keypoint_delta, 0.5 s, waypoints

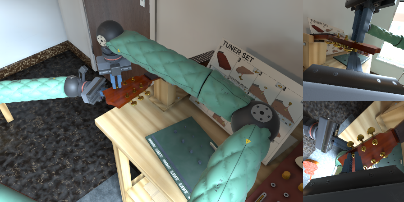R -133 694 772, 0 100 0, 97 0 26, 9. L -142 746 777, 90 -17 -40, -41 0 -91, 0. Base. Camera 1719, -1 71 70, 100 1 0

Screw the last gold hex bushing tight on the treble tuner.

R500500500515500521486500477 L501499500499496500499496500 B500500500
